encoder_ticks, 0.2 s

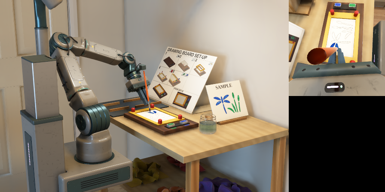R joints -102 45 -85 116 10 62 89, 410 154 71, 15 -57 -81, -97 -25 -1, 6. Torso joints 358. Base. Camera -645 -1563 631, 50 83 -25, 85 -52 -1
886,2560,1081,3364,2159,2757,3062,6,358,0,0,2048

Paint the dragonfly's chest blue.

884,2559,1083,3362,2163,2760,3064,0,358,0,0,2048
